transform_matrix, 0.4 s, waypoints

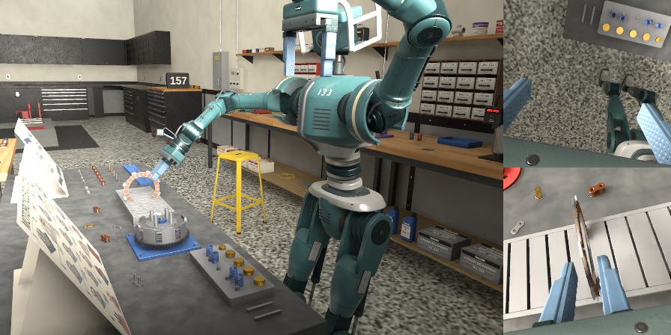R 561 -315 994, 70 1 -71, 1 -100 0, 22. L 435 408 1361, 0 0 -100, 0 -100 0, 110. Base. Camera 878 1043 1355, -45 -86 -23, -89 46 1
right matrix: 0.712 0.013 0.702 0.561 0.011 -1.000 0.008 -0.315 0.703 0.002 -0.712 0.994; gripper: 0.022
left matrix: 1.000 0.000 0.000 0.435 0.000 -1.000 0.000 0.408 0.000 0.000 -1.000 1.361; gripper: 0.110
base: 0.000 0.000 0.000

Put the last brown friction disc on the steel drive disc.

right matrix: 0.712 0.013 0.702 0.561 0.011 -1.000 0.008 -0.315 0.702 0.002 -0.712 0.994; gripper: 0.000
